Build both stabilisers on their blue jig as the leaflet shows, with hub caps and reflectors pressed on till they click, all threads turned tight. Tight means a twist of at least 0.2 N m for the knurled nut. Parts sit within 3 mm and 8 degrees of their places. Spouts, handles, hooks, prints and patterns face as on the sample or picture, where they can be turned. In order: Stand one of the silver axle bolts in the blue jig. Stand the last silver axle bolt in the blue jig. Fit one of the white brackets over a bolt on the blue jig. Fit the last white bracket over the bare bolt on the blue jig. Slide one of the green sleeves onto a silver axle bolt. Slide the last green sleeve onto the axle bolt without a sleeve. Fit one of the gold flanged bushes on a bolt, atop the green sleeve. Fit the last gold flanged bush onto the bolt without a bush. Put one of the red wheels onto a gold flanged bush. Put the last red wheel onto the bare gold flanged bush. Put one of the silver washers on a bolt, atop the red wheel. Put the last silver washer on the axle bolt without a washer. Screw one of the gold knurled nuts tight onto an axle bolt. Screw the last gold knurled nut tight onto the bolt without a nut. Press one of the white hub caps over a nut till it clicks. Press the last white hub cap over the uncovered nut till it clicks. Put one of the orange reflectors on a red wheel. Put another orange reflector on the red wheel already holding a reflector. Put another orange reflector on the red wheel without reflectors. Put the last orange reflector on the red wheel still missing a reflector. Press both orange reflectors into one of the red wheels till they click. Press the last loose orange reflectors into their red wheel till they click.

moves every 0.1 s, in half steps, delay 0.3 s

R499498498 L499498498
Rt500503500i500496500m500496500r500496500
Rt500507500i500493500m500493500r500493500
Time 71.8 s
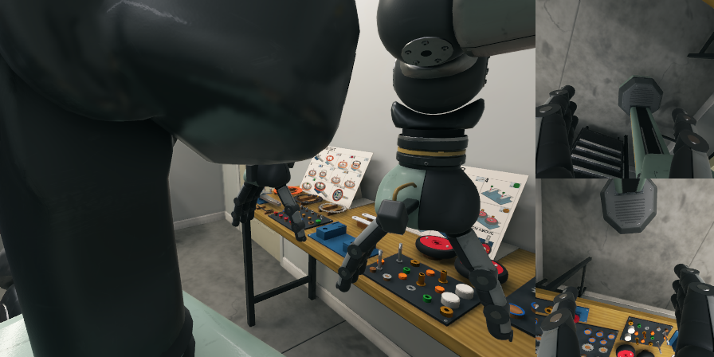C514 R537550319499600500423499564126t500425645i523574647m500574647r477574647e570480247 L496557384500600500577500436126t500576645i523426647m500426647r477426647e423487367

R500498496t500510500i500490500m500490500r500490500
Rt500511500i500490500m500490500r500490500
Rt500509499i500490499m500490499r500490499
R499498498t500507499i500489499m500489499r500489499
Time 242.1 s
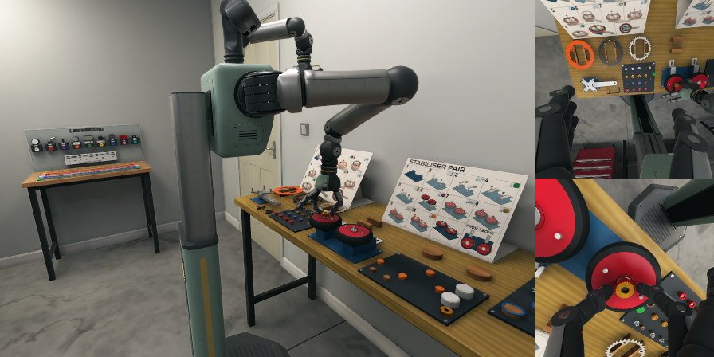C514 R550597504495600500401495515030t500475645i523602629m500523646r477602629e583487447 L539491586499600500535500406126t500576645i523426647m500426647r477426647e467420607

R498498500500396500500
R498500498500396500500
R498500498500396500500e493478533
R498498500500396498500
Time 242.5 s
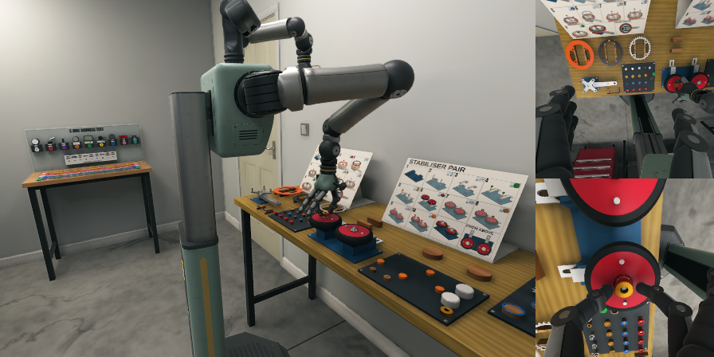C514 R550597505496600497420495441030t500475645i523602629m500523646r477602629e583483453 L539491586499600500535500406126t500576645i523426647m500426647r477426647e467420607

R498498500500394500500
R498498498500394500500
R498498498500396500500e497494510
R498498498500396500500e500504502
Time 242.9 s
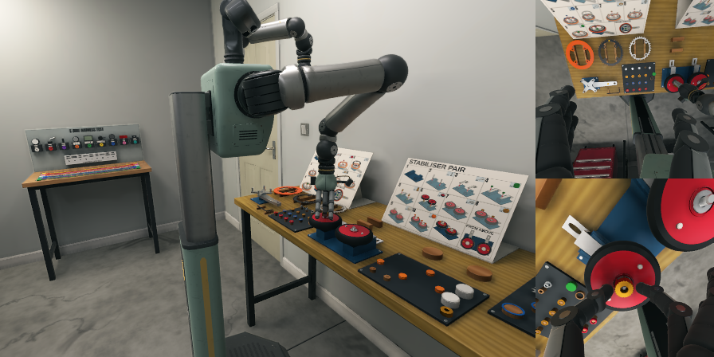C514 R550597505500600494486494401030t500475645i523602629m500523646r477602629e582478460 L539491586499600500535500406126t500576645i523426647m500426647r477426647e467420607

R495500497500396500500
R498500498500396500500e500502500
R498500498500396500500e503506492
R497502496500396500500t500501500m500499500
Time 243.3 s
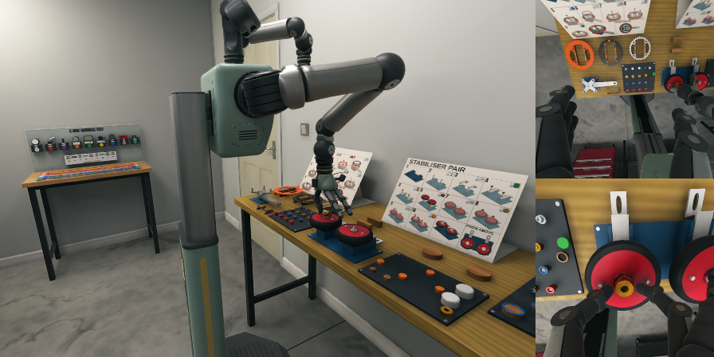C514 R550597505503600495552494415030t500475645i523602629m500523646r477602629e581477462 L539491587500600500535500406126t500576645i523426647m500426647r477426647e467420607

R497502496500396500500t500504500m500495500
R500502498500402502500
R498500498500440502500t500504500
R497498496500480500500t500501500m500499500
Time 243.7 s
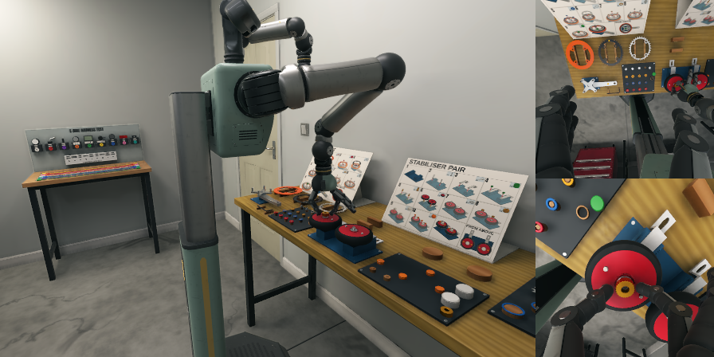C514 R550597505506600499599494487029t500475645i523602629m500523646r477602629e581477462 L539491586499600500535500406126t500576645i523426647m500426647r477426647e467420607

R498498498t500503499i500499501m500493498r500498502
Rt500506498i500497503m500488496r500494505
R498500498500502500500t500503499i500495504m500493498
R498498498500514500500t500505499i500494505m500493498r500494505
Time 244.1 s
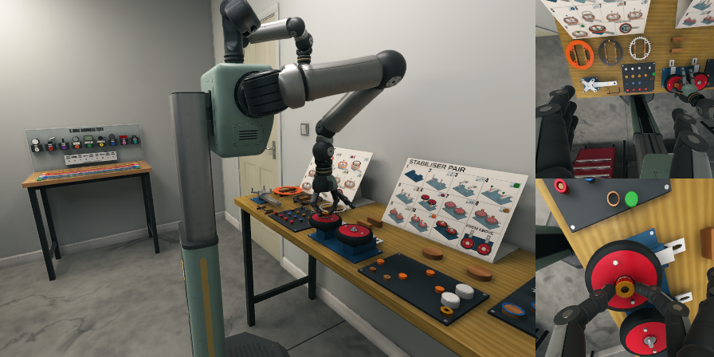C514 R550597505506600500597495523024t500479645i523602629m500520647r477602629e581475461 L539491586499600500535500406126t500576645i523426647m500426647r477426647e467420607

R498498498500534500500i500494505r500494505
R498500500500566500500i500494505m500492498r500494505
R498498500500592500500i500493505
R498498500502604498500t500505498i500493504m500491497e502514500
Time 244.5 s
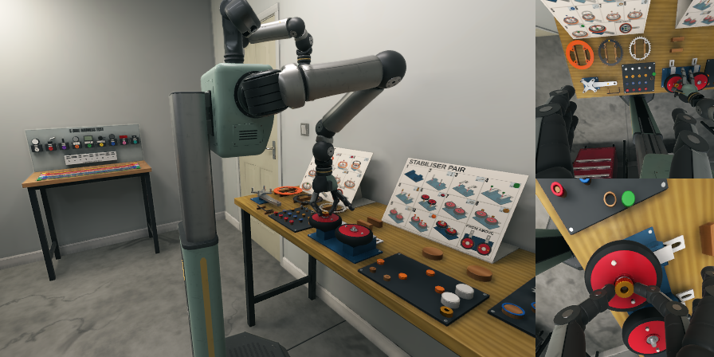C514 R550597505505600500599495516022t500479645i523597633m500518646r477596634e581475461 L539491586499600500535500406126t500576645i523426647m500426647r477426647e467420607

R500500500502606498500t500506498i500493504m500489496r500498501
R500498500500606500500t500508497i500493504m500488495r500498501
R500498498500606500500t500509497i500494504m500486495
R500498498500606500500t500510497i500494503m500485495r500496502
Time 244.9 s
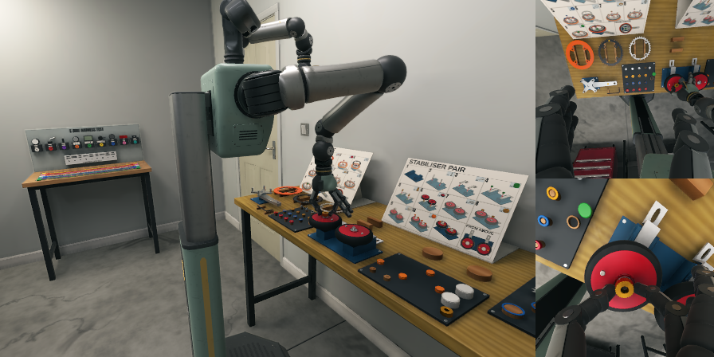C514 R550598505505600497586494450021t500479645i523589639m500518647r477591639e581479461 L539491586499600500535500406126t500576645i523426647m500426647r477426647e467420607

R500498498500606500500i500493503m500484494r500495503e504516483
R500498498500606500500r500495503
R500498498500606498500i500497502r500495503
R500498498500606498500
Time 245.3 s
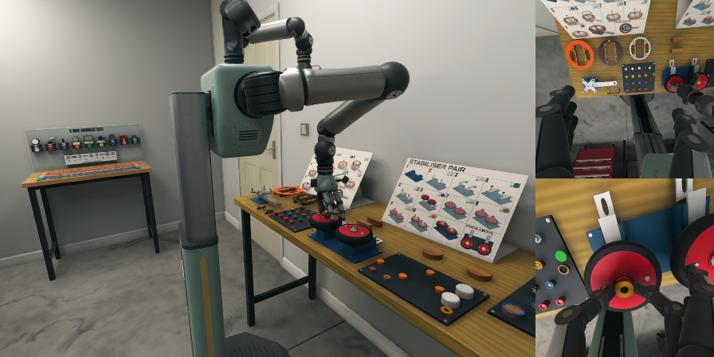C514 R550598505501600495524494403020t500480645i523582643m500518646r477588640e582483458 L539491587499600500535500406126t500576645i523426647m500426647r477426647e467420607

R499498496500606500500
R499500496500608500500e502516471 Le506502499
R499500496500606500500
R497498496500604500500
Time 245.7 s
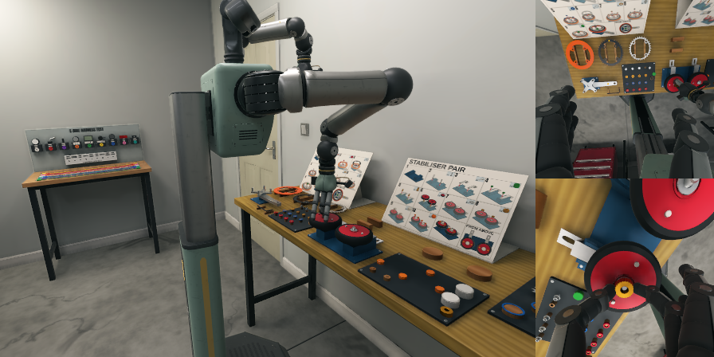C514 R550598505497600495447494415020t500480645i523578645m500518646r477583643e583488454 L539491587500600500535500406126t500576645i523426647m500426647r477426647e467420607

R497498496500606500500
R499500496500608500500e499516478
R498500498500608500500
R498498498500608500500
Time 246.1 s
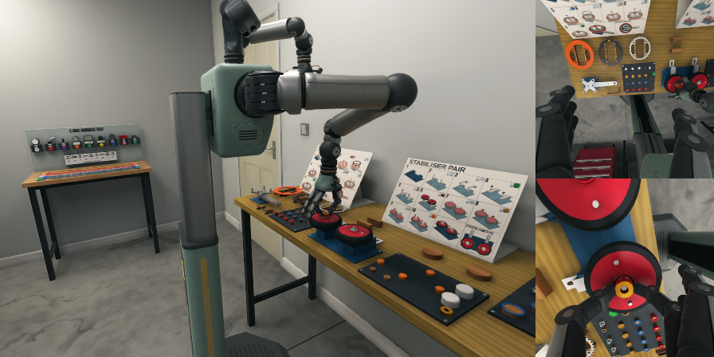C514 R550598504495600499402495479020t500480645i523578645m500518646r477582644e583492448 L539491587499600500535500406126t500576645i523426647m500426647r477426647e467420607

R498498498500604500500
R498500498500604500500e498514488
R498500498500606500500
R498500498500608500500
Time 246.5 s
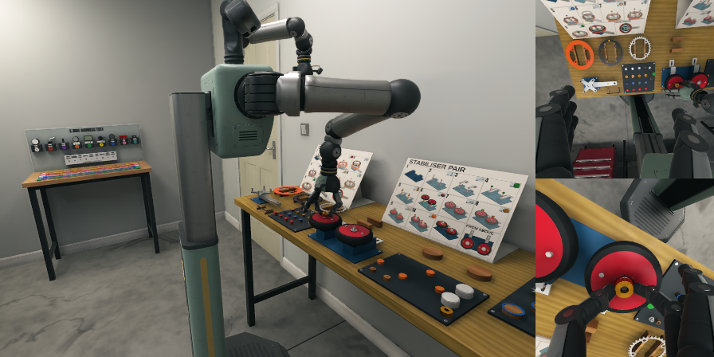C514 R550598504495600502413495548020t500480645i523578645m500518646r477582644e583496443 L539491586499600500535500406126t500576645i523426647m500426647r477426647e467421607

R496498499500608500500e501496506
R496498499500606500500e502484516
R498500500500606498500t500508497m500488496
R498498500500606500500t500503499m500496499e501494518
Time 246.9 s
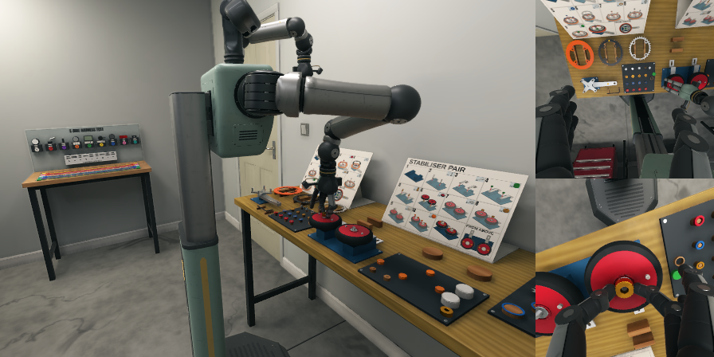C514 R550598504499600505484495599020t500480645i523578645m500518646r477582644e583499441 L539491586499600500535500406126t500576645i523426647m500426647r477426647e467420607

R496498499500600500500t500499500m500501500e501482524
R498498500500562500500
Rt500499500
R498500498500504500500t500499500m500500499
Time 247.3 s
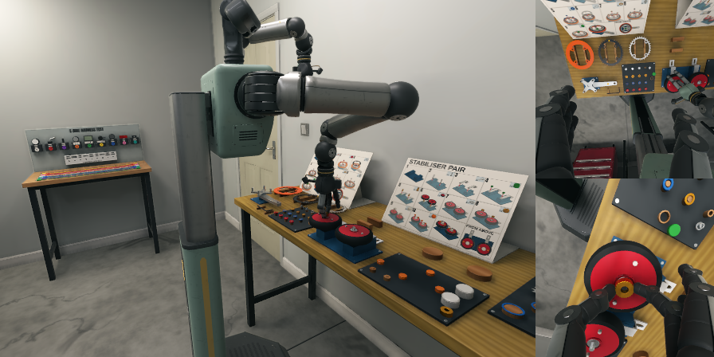C514 R550598504503600504558495581021t500479645i523578645m500518647r477582644e583497444 L539491586499600500535500406126t500576645i523426647m500426647r477426647e467421607

Rt500497500m500503500
Rt500496500m500504500
Rt500497500m500503500
Ri500511494m500502500r500509494
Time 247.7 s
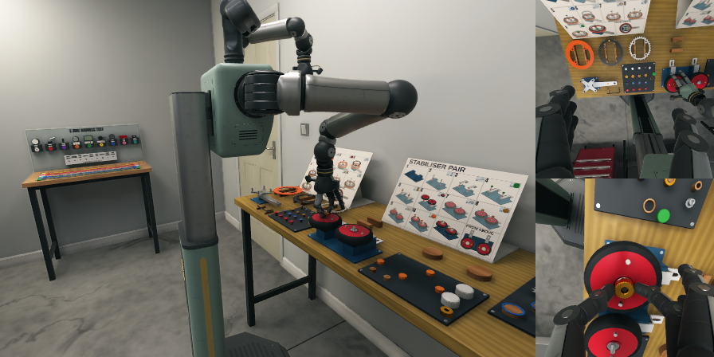C514 R550598505504600503573495568024t500478645i523578645m500520646r477582644e583496446 L539491586499600500535500406126t500576645i523426647m500426647r477426647e467420607

Ri500514492r500515490
Ri500516491r500516489
Ri500513491r500512491
Ri500511491r500508494
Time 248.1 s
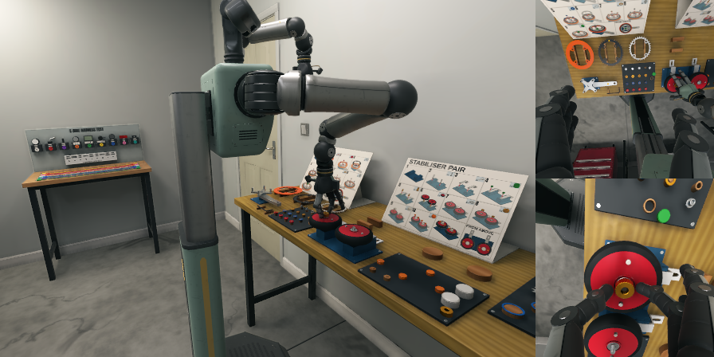C514 R550598505504600503573495569030t500475645i523582643m500523646r477586642e583496446 L539491586499600500535500406126t500576645i523426647m500426647r477426647e467420607

Ri500508493
hold
R500498498502498500500r500501499
R500498498500484500500
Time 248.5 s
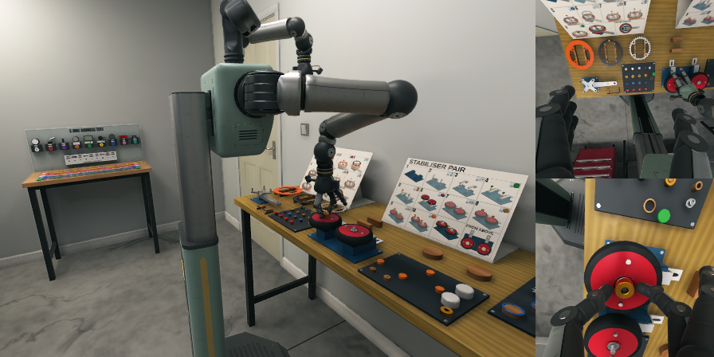C514 R550598505504600503573495569031t500475645i523598633m500523647r477601631e583496446 L539491586499600500535500406126t500576645i523426647m500426647r477426647e467420607

R498498498500466500500
R498496498500436500500
R498496498500408500500e503480492
R499498496500396500500
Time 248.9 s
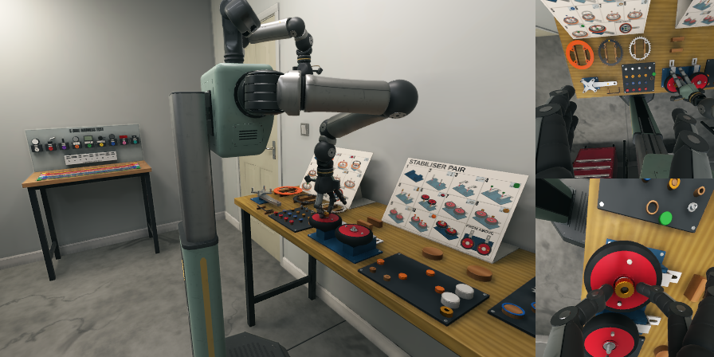C514 R550598505504600503567495574031t500475645i523602629m500523647r477602630e583496446 L539491586499600500535500406126t500576645i523426647m500426647r477426647e467420607

R499498496500394500500
R498498498500392500500e502484498
R498500498500394500500
R500500498500394500500
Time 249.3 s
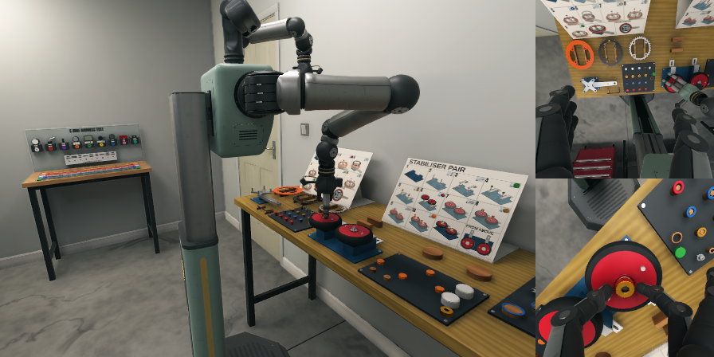C514 R550597504501600504505495600031t500475645i523602629m500523647r477602629e583493445 L539491586499600500535500406126t500576645i523426647m500426647r477426647e467420607

R498498498500394500500e500482512
R498498500500394500500
R498498500500392500500e499480522
R500498498500392500500
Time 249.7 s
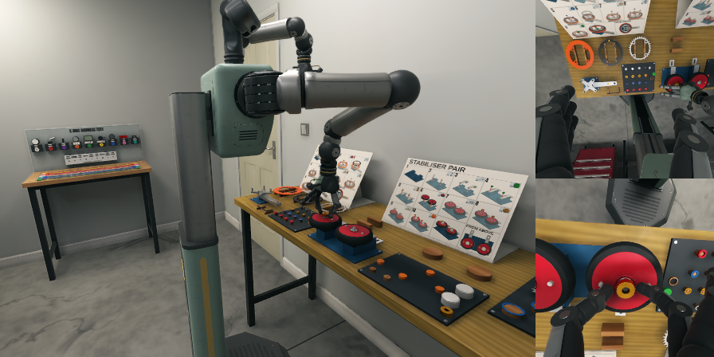C514 R550598504497600503432495573031t500475645i523602629m500523647r477602629e583490445 L539491586499600500535500406126t500576645i523426647m500426647r477426647e467420607

R500498500500392500500e498478527
R498500500500392500500
R498498500500394500500e496474531
R496498499500394500500
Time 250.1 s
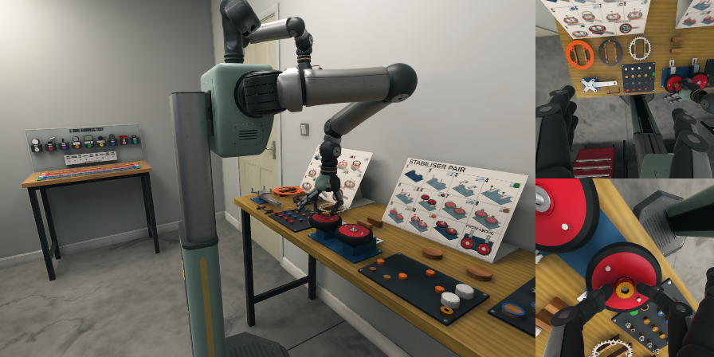C514 R550597504495600500400495501031t500475645i523602629m500523647r477602629e583485449 L539491586500600500535500406126t500576645i523426647m500426647r477426647e467420607

R498498500500392500500
R498500498500392500500
R498498500500394500500e494476527
R498498500500394500500e495488521
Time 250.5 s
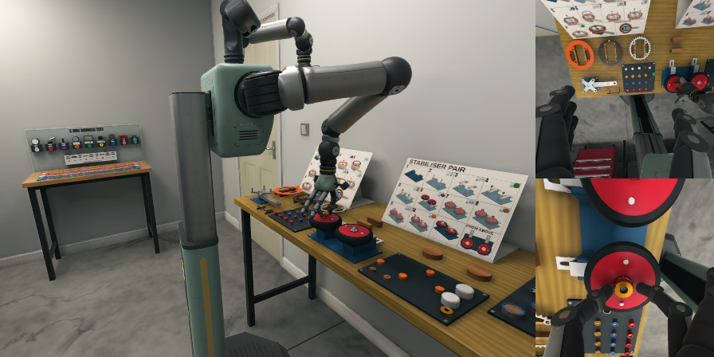C514 R550597505496600496423495436031t500475645i523602629m500523647r477602629e582480456 L539491586499600500535500406126t500576645i523426647m500426647r477426647e467420607

R498498500500394500500e499502508
R498500498500392500500
R496500499500394500500
R496498499500394500500e502504498
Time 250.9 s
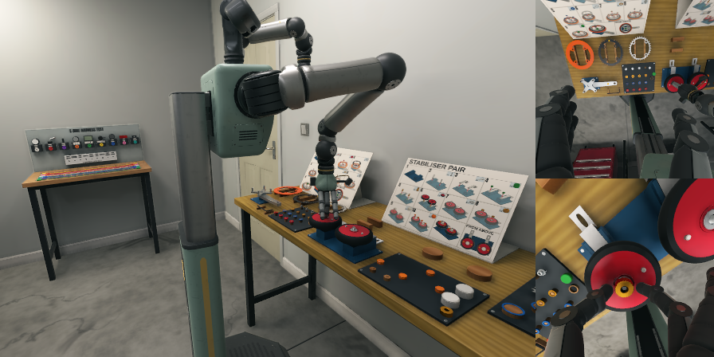C514 R550597505500600494504494400031t500475645i523602629m500523647r477602629e581477461 L539491587499600500535500406126t500576645i523426647m500426647r477426647e467420607

R497498496500392500500
R499500496500394500500
R500500498500394500500t500502500m500498500
R497502496500394500500t500505500m500495500
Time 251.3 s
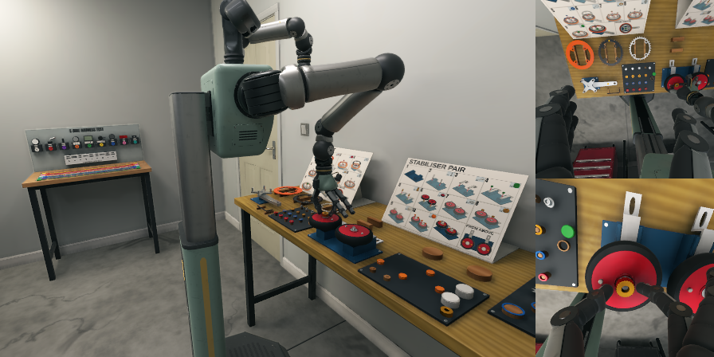C514 R550597505504600496574494433031t500475645i523602629m500523647r477602629e581477463 L539491587500600500535500406126t500576645i523426647m500426647r477426647e467420607

R497502496500402502500e496484501
R497500496500438500500t500505500m500495500
R498498498500478500500t500501499m500497499
Rt500504498i500497503m500492497r500497503
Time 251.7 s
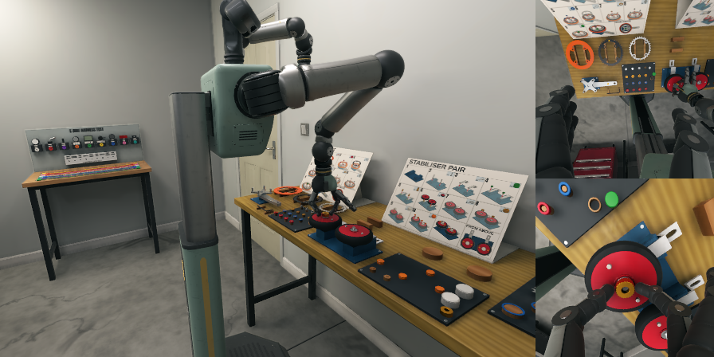C514 R550598505506600500600494507026t500477645i523602629m500521647r477602629e581475463 L539491587499600500535500406126t500576645i523426647m500426647r477426647e467420607

Rt500508497i500495504m500485494r500494505
R498500498500502500500t500509497i500494505m500485494
R498498498500516500500t500510497i500494505m500485495r500494505
R498498498500534500500i500494505r500494505
